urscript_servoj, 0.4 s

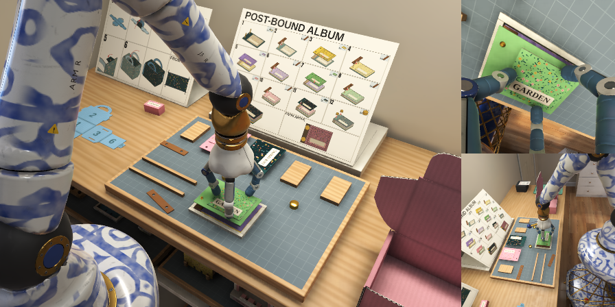R joints -7 26 -17 123 14 32 71, 435 -51 70, 1 -1 -100, -1 -100 1, 64, tips 0 -38 146, 36 19 146, -36 18 147. Torso joints 530. Base. Camera -47 -367 658, 65 43 -63, 55 -83 0
servoj([-0.1194, 0.4579, -0.2899, 2.1540, 0.2359, 0.5499, 1.2375])
rq_move(140)
set_thumb([0.000, -0.038, 0.146])
set_index([0.036, 0.019, 0.146])
set_middle([-0.036, 0.018, 0.147])
set_torso([0.530])
set_base([0.000, 0.000, 0.0000])

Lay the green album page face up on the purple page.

servoj([-0.1149, 0.4688, -0.2855, 2.1512, 0.2407, 0.5412, 1.2325])
rq_move(167)
set_thumb([0.000, -0.036, 0.145])
set_index([0.027, 0.016, 0.145])
set_middle([-0.027, 0.015, 0.145])
